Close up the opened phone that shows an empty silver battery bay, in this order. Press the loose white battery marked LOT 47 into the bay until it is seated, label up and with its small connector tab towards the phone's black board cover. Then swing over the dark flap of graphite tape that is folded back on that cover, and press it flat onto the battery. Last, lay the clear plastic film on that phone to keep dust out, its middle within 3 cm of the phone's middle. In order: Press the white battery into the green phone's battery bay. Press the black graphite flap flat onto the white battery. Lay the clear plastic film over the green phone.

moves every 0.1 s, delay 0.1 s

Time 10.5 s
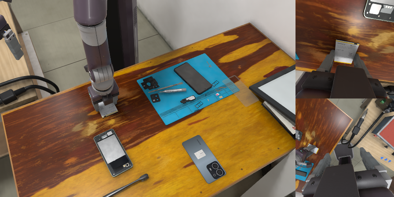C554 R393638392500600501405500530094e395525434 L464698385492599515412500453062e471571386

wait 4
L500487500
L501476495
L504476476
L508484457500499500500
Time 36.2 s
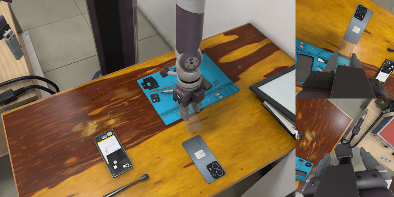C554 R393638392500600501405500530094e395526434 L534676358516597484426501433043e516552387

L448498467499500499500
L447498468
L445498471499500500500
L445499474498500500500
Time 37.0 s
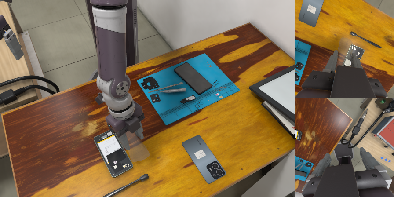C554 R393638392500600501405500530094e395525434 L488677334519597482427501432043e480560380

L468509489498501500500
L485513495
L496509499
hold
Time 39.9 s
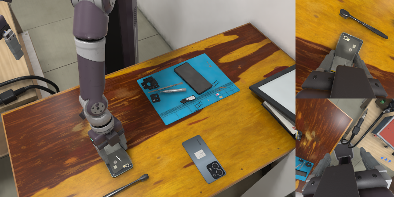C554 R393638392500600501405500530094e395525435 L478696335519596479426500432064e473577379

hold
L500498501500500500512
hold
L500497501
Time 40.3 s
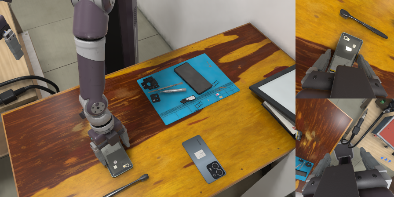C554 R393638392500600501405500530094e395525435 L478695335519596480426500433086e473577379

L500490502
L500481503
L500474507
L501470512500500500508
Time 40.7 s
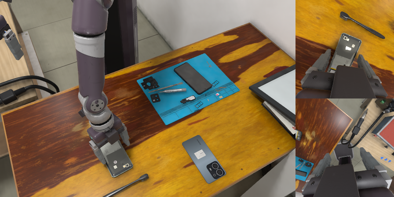C554 R393638392500600501405500530094e395525434 L478690335519596479426500433086e473570379

L502462520501500500500
L502455526
L502459525
L502470520
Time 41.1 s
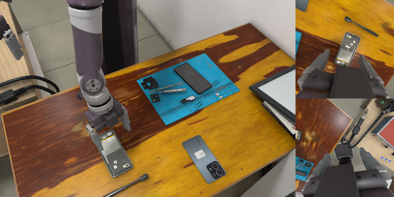C554 R393638392500600501405500530094e395526434 L479673343518596479426499433094e473551383

L502485512
hold
hold
hold
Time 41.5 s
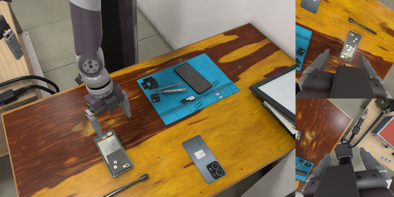C554 R393638392500600501405500530094e395526434 L479668346519596480426500433094e473547385

hold
hold
hold
hold
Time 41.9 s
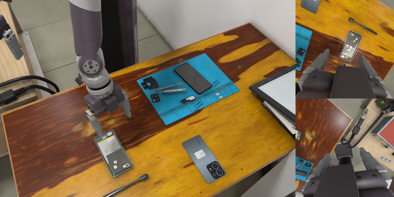C554 R393638392500600501405500530094e395525434 L479668346519596480426500433094e473547385

hold
hold
hold
hold
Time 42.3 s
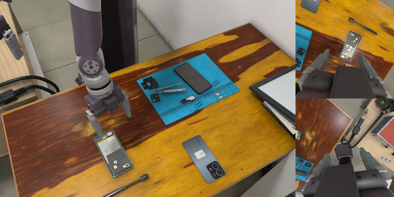C554 R393638392500600501405500530094e395526434 L479668346519596480426500433094e473547385

hold
hold
hold
hold
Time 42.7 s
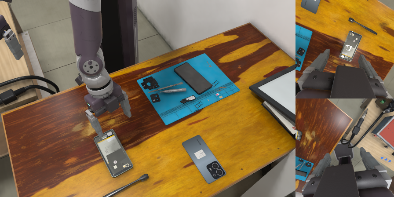C554 R393638392500600501405500530094e395526434 L479668346519596480426500433094e473547385

done
